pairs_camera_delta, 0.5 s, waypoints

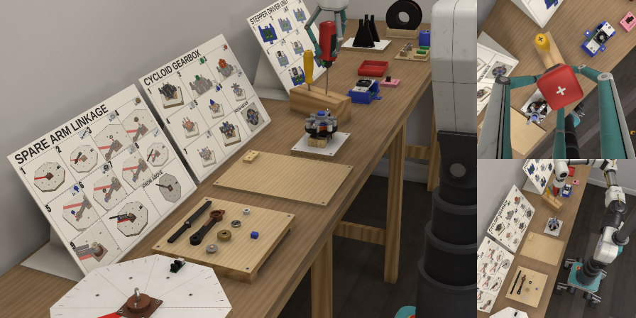R 262 -303 1855, 2 80 60, 96 15 -24, 38, tips 0 -27 197, 36 6 200, 1 12 195. Camera 770, -6 -89 -44

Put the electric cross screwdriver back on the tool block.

position x=+8 y=+3 z=+5 rotation rx=+0.0 ry=+0.5 rz=+0.2 grip=-15 thumb thumb_x=-1 thumb_y=+34 thumb_z=-12 index index_x=-55 index_y=-28 index_z=-26 middle middle_x=+23 middle_y=-22 middle_z=-15
